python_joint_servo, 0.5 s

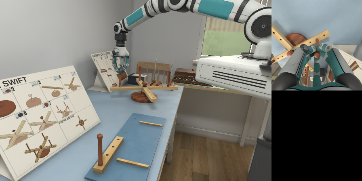R joints -11 65 49 1 66 29, 769 148 192, -1 1 -100, 95 -31 -1, 8, tips 0 -11 146, 12 -4 146, 8 10 146, -7 10 146, -10 -3 146. Torso joints 774. Camera -209 736 428, 77 -56 -31, -58 -81 4
arm.servo_j([-0.200, 1.140, 0.847, 0.014, 1.159, 0.507])
arm.gripper.move(0.008)
arm.move_thumb(0.000, -0.011, 0.146)
arm.move_index(0.012, -0.004, 0.146)
arm.move_middle(0.008, 0.010, 0.146)
arm.move_ring(-0.007, 0.010, 0.146)
arm.move_little(-0.010, -0.003, 0.146)
torso.move(0.774)

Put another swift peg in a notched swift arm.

arm.servo_j([-0.201, 1.160, 0.841, 0.013, 1.146, 0.508])
arm.gripper.move(0.000)
arm.move_thumb(0.000, -0.002, 0.141)
arm.move_index(0.002, -0.001, 0.140)
arm.move_middle(0.001, 0.000, 0.138)
arm.move_ring(-0.001, 0.002, 0.141)
arm.move_little(0.003, -0.001, 0.139)
